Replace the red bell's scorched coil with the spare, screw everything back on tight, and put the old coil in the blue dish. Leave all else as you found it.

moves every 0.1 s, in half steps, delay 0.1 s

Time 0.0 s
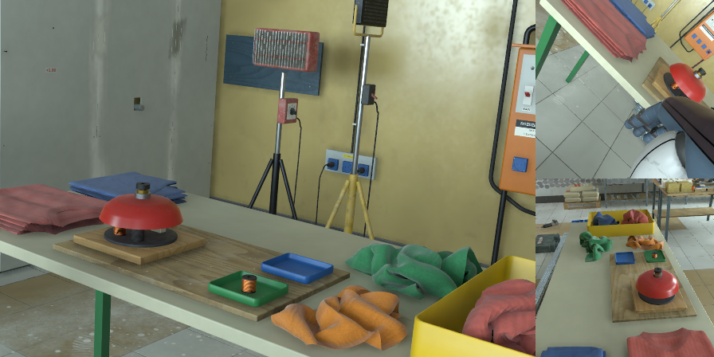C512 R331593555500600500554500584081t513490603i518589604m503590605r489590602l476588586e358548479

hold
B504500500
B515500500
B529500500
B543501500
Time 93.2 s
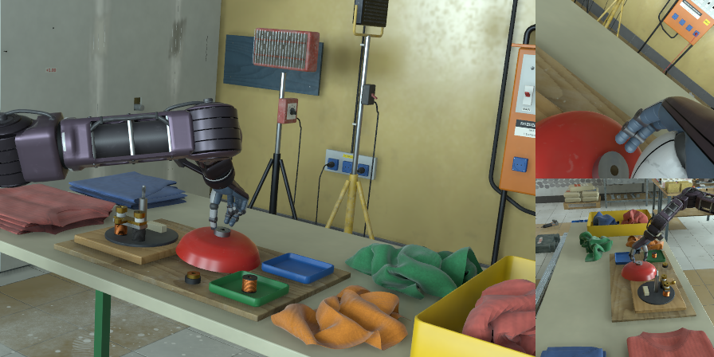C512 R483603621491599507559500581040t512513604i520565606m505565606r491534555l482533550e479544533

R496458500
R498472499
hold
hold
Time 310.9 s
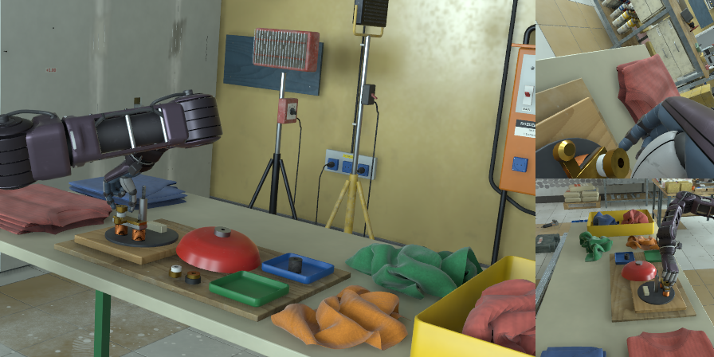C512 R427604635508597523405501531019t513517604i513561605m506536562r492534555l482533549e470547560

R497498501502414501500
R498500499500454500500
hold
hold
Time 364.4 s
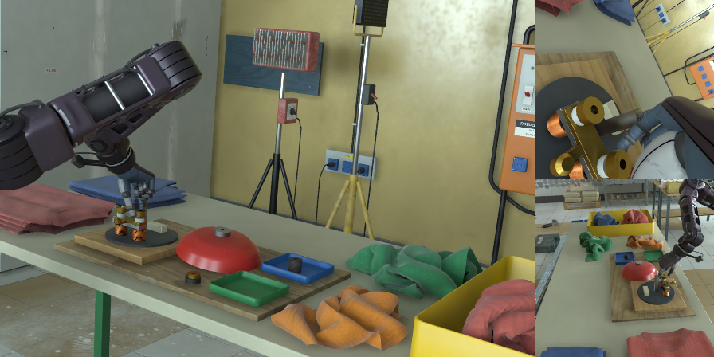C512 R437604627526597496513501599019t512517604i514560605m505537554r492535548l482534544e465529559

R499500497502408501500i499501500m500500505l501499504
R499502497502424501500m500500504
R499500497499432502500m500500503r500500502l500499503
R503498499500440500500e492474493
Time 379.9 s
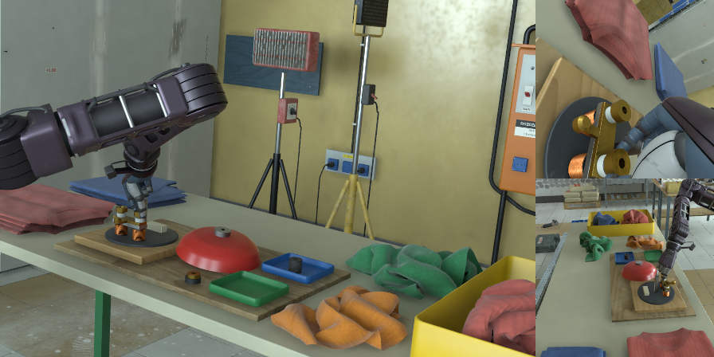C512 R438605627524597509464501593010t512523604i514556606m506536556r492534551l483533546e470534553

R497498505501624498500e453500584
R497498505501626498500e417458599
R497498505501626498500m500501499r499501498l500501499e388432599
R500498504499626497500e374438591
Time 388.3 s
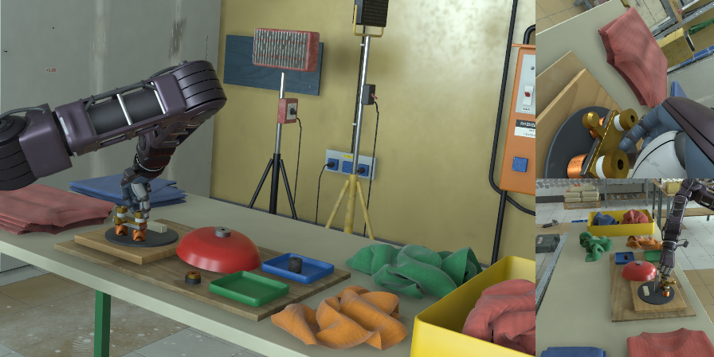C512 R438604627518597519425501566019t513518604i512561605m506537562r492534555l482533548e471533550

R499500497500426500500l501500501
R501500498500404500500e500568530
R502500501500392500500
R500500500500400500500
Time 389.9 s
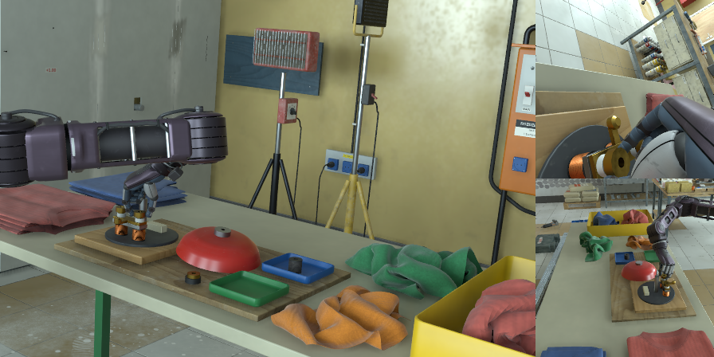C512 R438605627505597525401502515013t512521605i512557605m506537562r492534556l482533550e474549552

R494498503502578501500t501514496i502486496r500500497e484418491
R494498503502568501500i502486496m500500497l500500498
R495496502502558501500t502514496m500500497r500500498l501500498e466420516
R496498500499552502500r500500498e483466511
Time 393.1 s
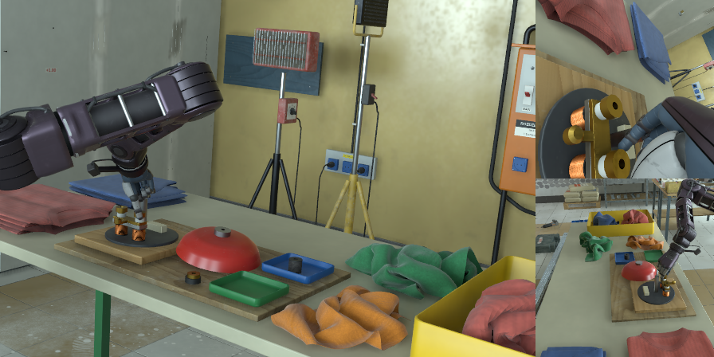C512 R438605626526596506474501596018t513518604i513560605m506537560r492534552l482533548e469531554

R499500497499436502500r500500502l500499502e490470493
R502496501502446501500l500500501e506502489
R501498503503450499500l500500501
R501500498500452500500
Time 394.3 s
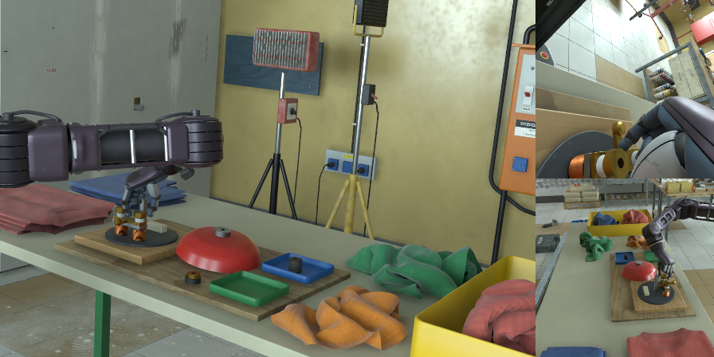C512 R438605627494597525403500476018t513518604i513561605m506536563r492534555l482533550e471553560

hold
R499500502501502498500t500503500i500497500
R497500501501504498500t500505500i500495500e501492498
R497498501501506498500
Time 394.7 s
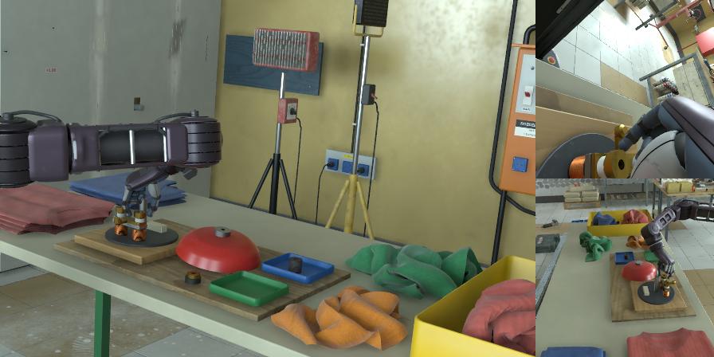C512 R438605626494597525403500475017t513518604i513561605m506536563r492534555l482533550e471553560

R498498499500510500500t500504500i500495500
R496498498500516500500t500499500i500495500
R496500498500524500500t500504499i500495499
R496498500501544498500t502516495i502485495m500500498r500500499l500500499
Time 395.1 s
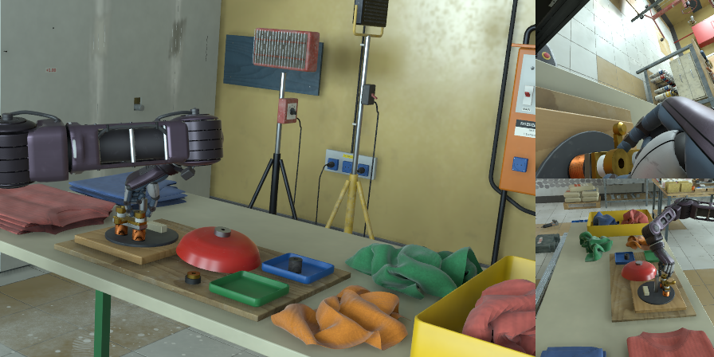C512 R438605626496597526401500484012t512521605i513556606m506536563r492534555l482533550e472552557

R496498500500566500500t503527490i504477490m500500497r500500497l501500498e517476459
R496500500500576500500t504529488i505474488
R496500500500576500500i504473487m500500497l501500498
R496498500501576498500m500500497r500500498l500500498e495432479
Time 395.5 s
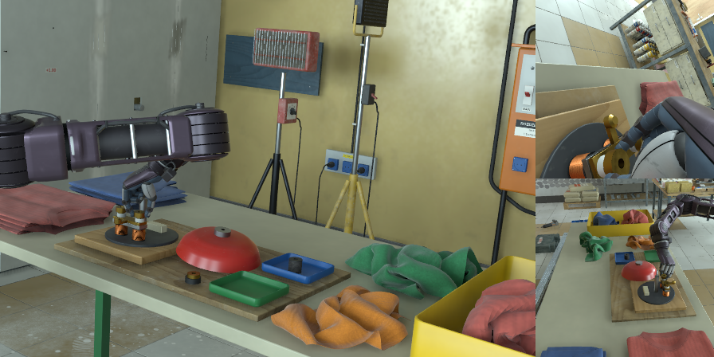C512 R438605627507597525403501523009t511524604i515554605m506536560r492534553l482533548e475548551

R495498502503574499500r500500498
R496498503502566501500i505473488m500500497r500500498l500500498
R496498500501556503500e465426518
R496498500499552502500t504528488m500500497r499500498l500501498e485476510
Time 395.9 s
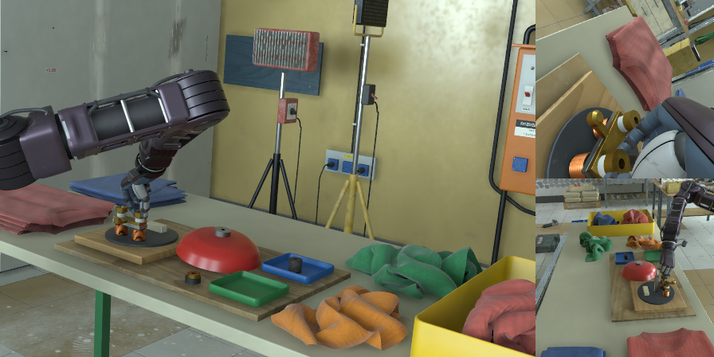C512 R438605627519596518430501571009t513524604i513554605m506536556r492534550l482533545e469529551

R496500500498560499500e510526503
R496498503500570500500
R498498504503578499500m500501499r500501498l500501499
R498498504503580499500e485516540
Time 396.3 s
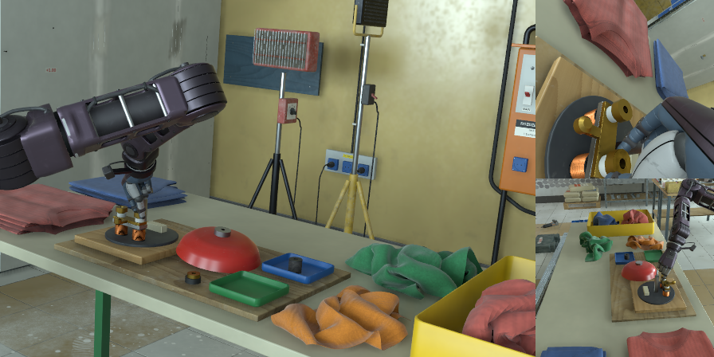C512 R438605627525597508467501594009t512524604i513555605m506536554r491534549l482534544e470534553

R498498504503580499500
R498498504500580500500e465492556
R498498504500578500500e457484559
R498498504500578500500e441470564
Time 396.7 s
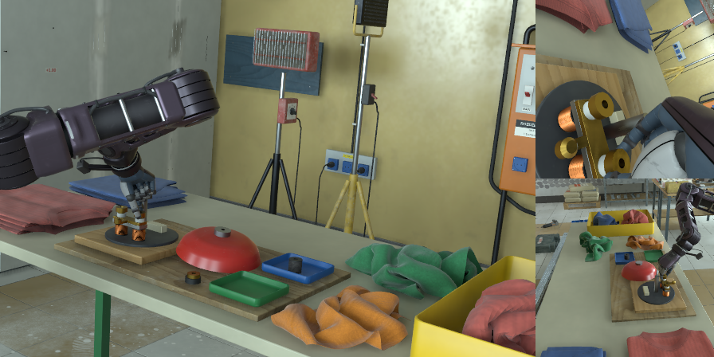C512 R438605627525597494522500597009t512524604i513555605m506537553r492535547l482535543e464533564

R498498504501578498500e430458562
R499498502501578498500e421452558
R499498502500578500500e418456551
R499498502500578500500e421470546
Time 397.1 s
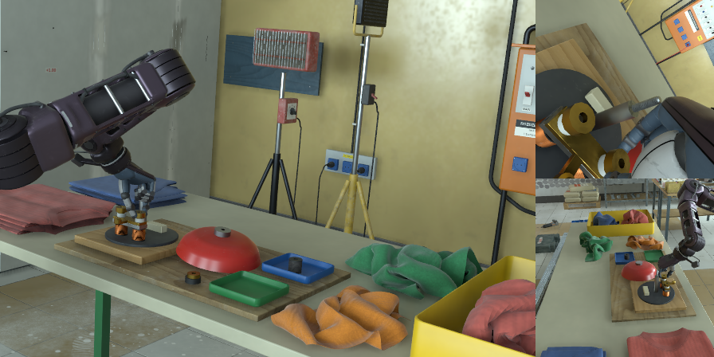C512 R438605627519596482570500571009t512524604i513555605m506537553r492535547l482535543e448524576

R500498500501578498500e428482541
R500498500501574498500e440496536
R500498500500552500500
R498498499500522500500e484500509
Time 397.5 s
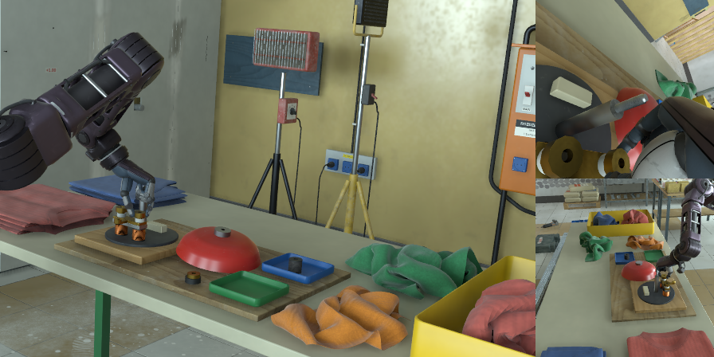C512 R438605627509597475595499530009t512524604i513555605m506537553r492535547l482535543e438522582

Rt507527488m500501499r500501499
hold
Rt506524491i504476490r500501500
Rt502510497i501490497
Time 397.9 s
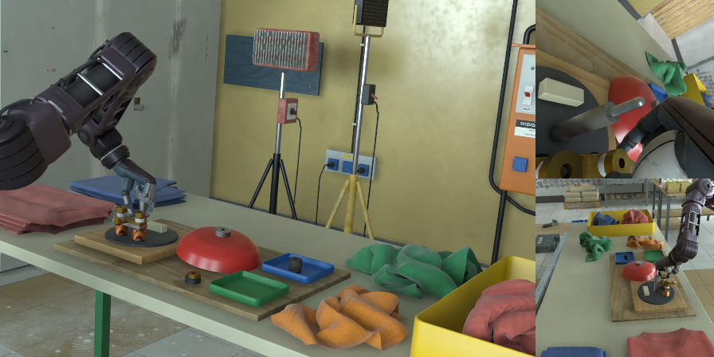C512 R438605627506597475598499521009t512524604i513555605m506538553r492536547l482535543e436522583

R498498499499498502500t499499500i501501500m500499501r500499500
R498498499500492500500t499497500i501503500r500499500
R496498498500482500500t499496500i501504500
R496498498500448500500t500495500i500505500m500499503r500500502l500500501
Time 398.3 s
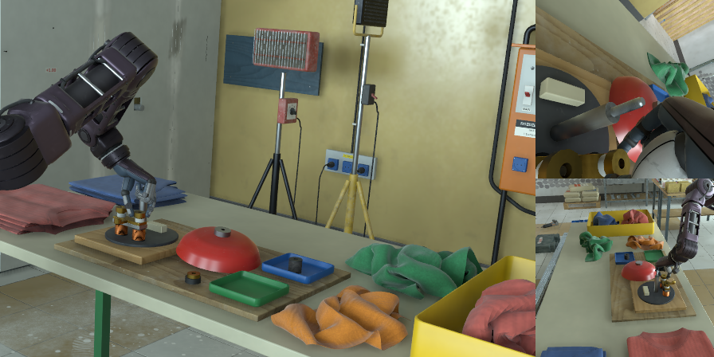C512 R438605627506597475597500523013t512522604i513557605m506537553r492535547l482535543e436522583

R495498497500408500500m500500505r500499503l500498504e550482459
R494500494500384500500i499501500m500500505r500499506e588502438
R494500494499378502500t501499500m499500505l500499502e610526423
R497500494499378502500m499500504l500500501e619552410
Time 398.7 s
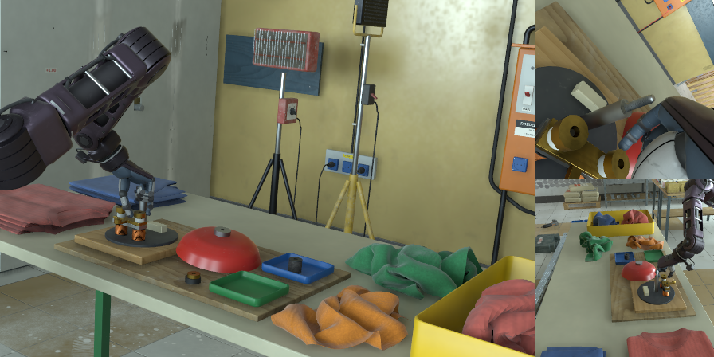C512 R438605627519596482570500572019t512518604i513561605m506537558r492534550l482533546e446520575

R498500495502378501500m500500503r500500502l501500501e613562400
R500500496502382501500m500500502r500500502e587554406
R498500495500388500500l500500501
R499498497500416500500l500500501
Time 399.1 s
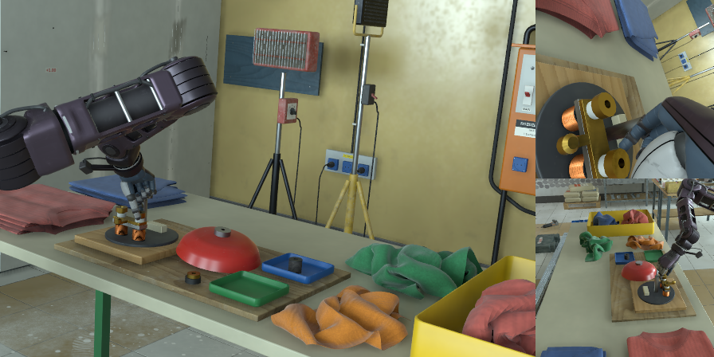C512 R438605627526597504481501598019t513517604i513561605m505536562r492534554l482533548e469531554

R500496500502462501500r500500501l500500501
Rl500500501
R499500502500500500500l500500502
hold
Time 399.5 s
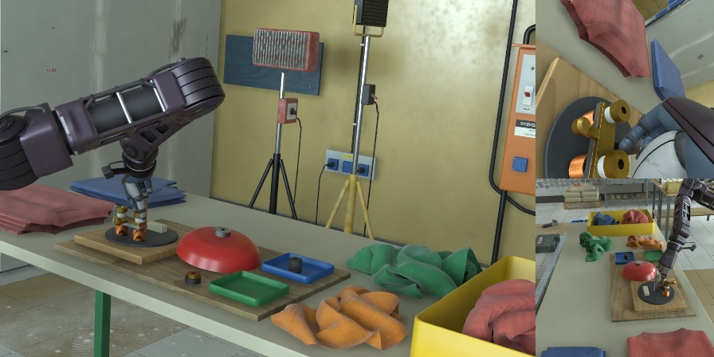C512 R438605627523596512455500589019t513517604i513561605m505536562r492534555l482533549e469529551

Rt500501500i500499500
R498500499500502500500t500504500i500495500e507512495
R498500499500504500500e506514497
Rt500504500i500495500e507514495
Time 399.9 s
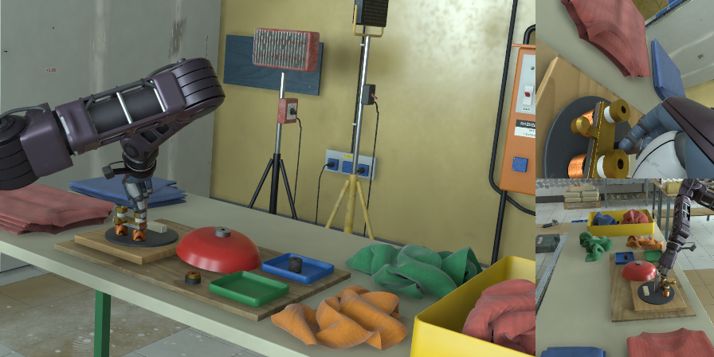C512 R438605627524596512455500590015t513519604i513558605m505536562r492534556l482533550e470531551

R497498501500502500500t500503500i500495500
R498498499500502500500t500503501i500500499e506512497
R498500499500504500500t500499500i500498499
R498500499500506500500t501511497i502487496m500500499r500500499l501500499
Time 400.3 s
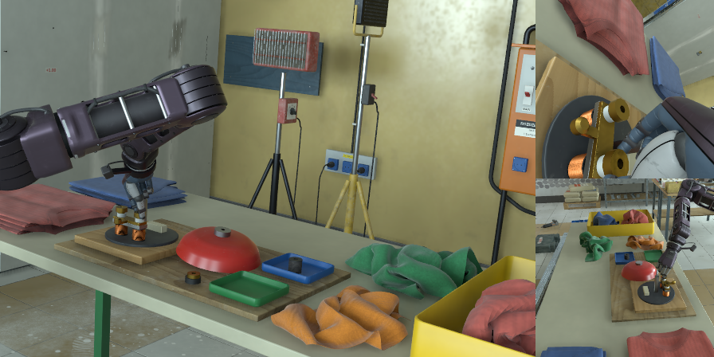C512 R438605627524597511457500590012t513522605i513557605m505536562r492534556l482533550e471533551

R497498501500508500500t502522492i504476491m500500497r500500497l501500498
R497498501500510500500t503527489i505471488
R496498498500514500500m500500497l501500498
R496498498500522500500t502527489m500500497r500500498l500500498
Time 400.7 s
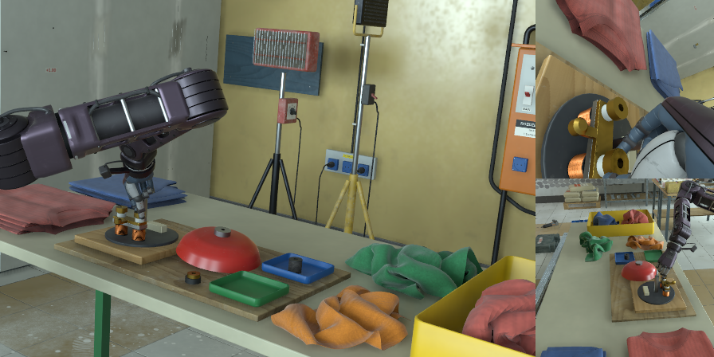C512 R438605627524597510462500593009t513523604i514554605m505537560r492534553l483533549e471534551

R497498501500530500500t503527489i505472487r500500498
R497498501500534500500t504526489m500500497r500500498l500500498
R497498501501534498500r500500498l500500498
R498498499501534498500
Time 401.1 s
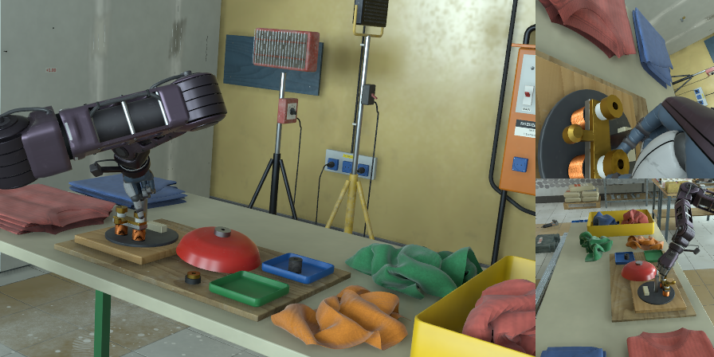C512 R438605627525597505480500598009t511524604i513554605m505537557r492534551l482533547e471535554

R500498500500534500500t507527489i505474488m500500498r500500498l500501498
R500498500498528499500e487494520
R498498499498520499500
R498498499500514500500m500501499r500501499l500501499
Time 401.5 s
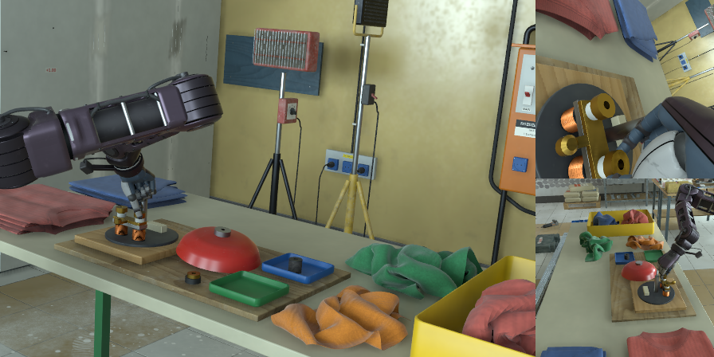C512 R438605627526597499505500600009t510524604i513554605m505537554r492534549l482534544e468536558

R498498499500512500500
R498498499499512497500
R498498499499512497500t508527489r499501499l500501499
R498498499500512500500
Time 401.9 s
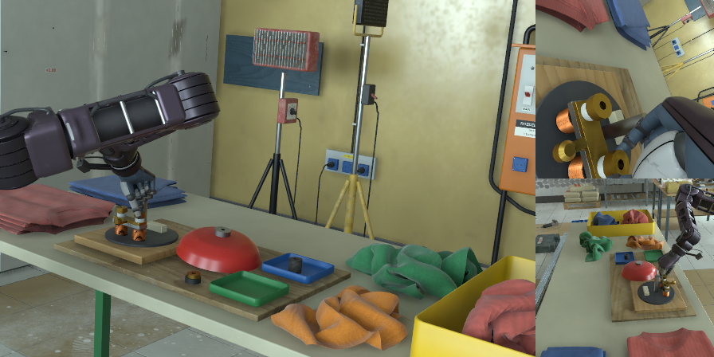C512 R438605627526597497512500599010t510523604i514553605m505538553r492534548l482535543e467536560

R498498499500512500500t509528488m500500499e490488510
R498498499500512500500
R498498499500512500500
R498498499500512500500
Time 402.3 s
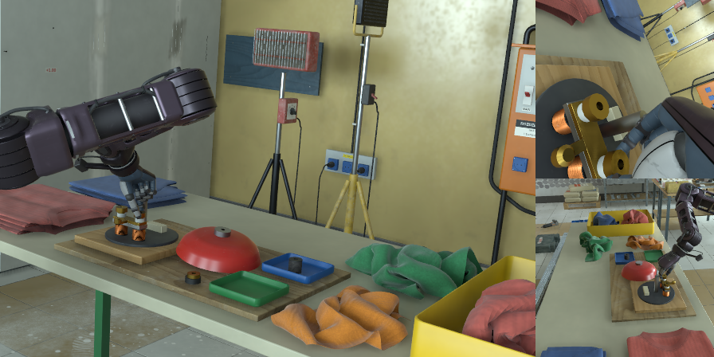C512 R438605627526597495520500598010t510523604i514553605m505538553r491535547l482536543e466534562

R498498499498512499500
R498498499498512499500t510528488r500501499
R498498499500512500500
R496498498500512500500
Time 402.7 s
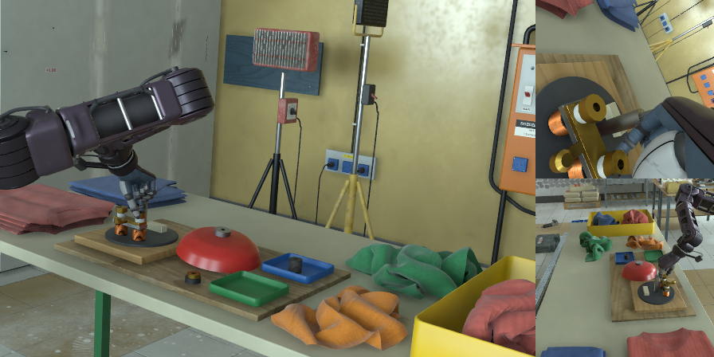C512 R438605627525597493528500596010t510523604i514553605m505538552r491535547l482536543e465534563

R496498498500512500500e491490509
R496498498498512499500
R496498498498512499500t511528488e487486511
R496498498500498500500e501500498
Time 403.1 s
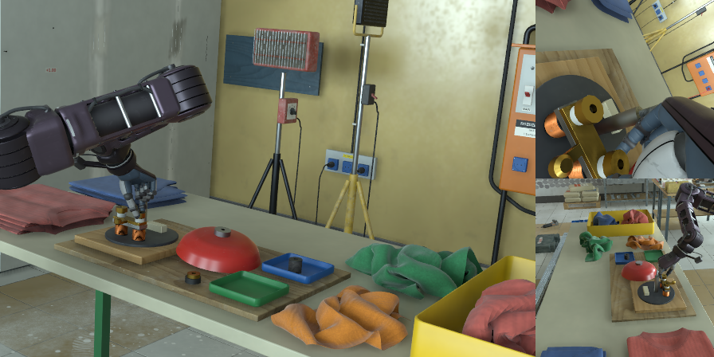C512 R438605627524597490536500593010t510523604i514554605m505538552r491536547l482536543e462533566

hold
hold
hold
hold
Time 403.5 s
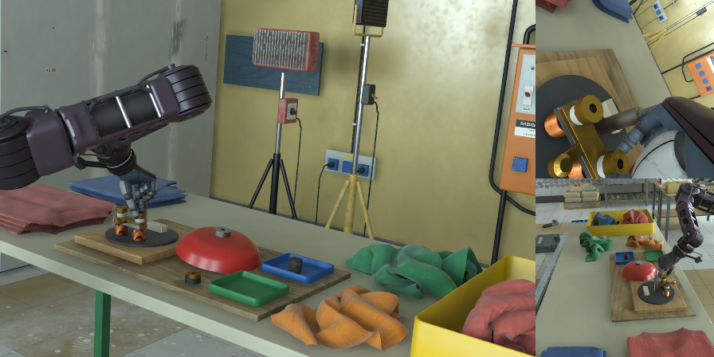C512 R438605627524597491534500594010t511523604i514554605m505538552r491536547l482536543e463533565

Rt508520493i502481493
Rt502506499i500494499
Rt500499500i500501500
Rt500497500i501503500
R498498499t501494500i501505500m500500501
Rt502492500i500507500m500499505r500500501l500499501
Rt501495500i499507500m500499507r500498505l500499503
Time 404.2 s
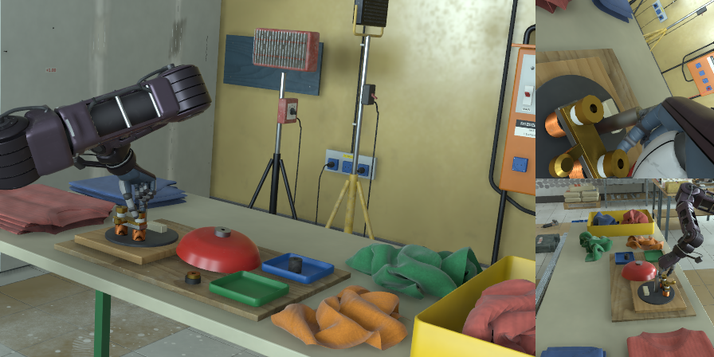C512 R438605627524597491534500594015t511520604i513558605m505538552r491536547l482536543e463533565

Rt501498500i499503500m500499507r500499504l500499504
Rm500500505r500499506l500499503
Rt501501500m500500503l501499504
R497496501r500499504l501499503
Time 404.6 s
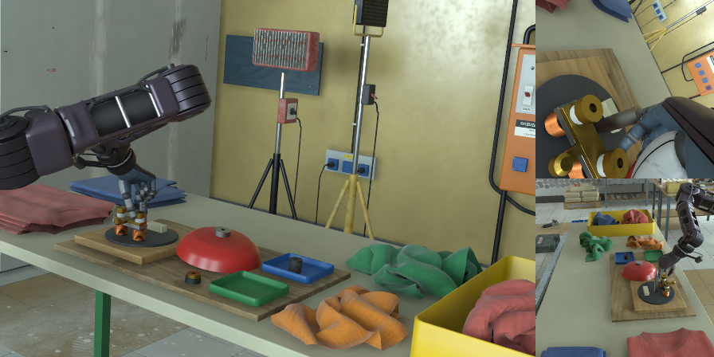C512 R438605627524597491534500594021t512515604i513562605m505536560r491534551l481534546e463533565

R497486501m500500501r500500502
R496474498l500500501
R492456493l500500501e493464487
R491446488e486444483
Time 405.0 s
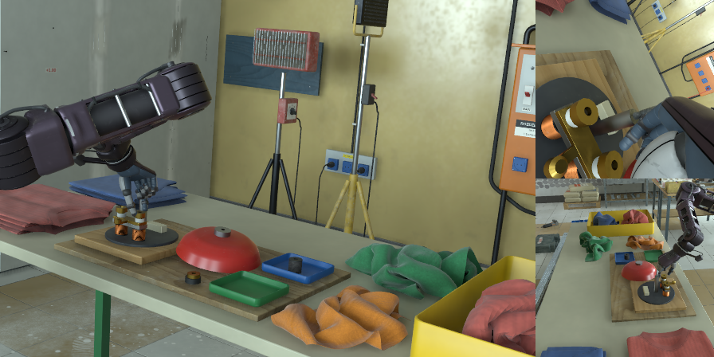C512 R438602627524597491534500594021t513516604i513563605m505536562r492534555l482533549e463532564

R487452486e486450483
R489468487e493472487
R493484492e498488492
hold
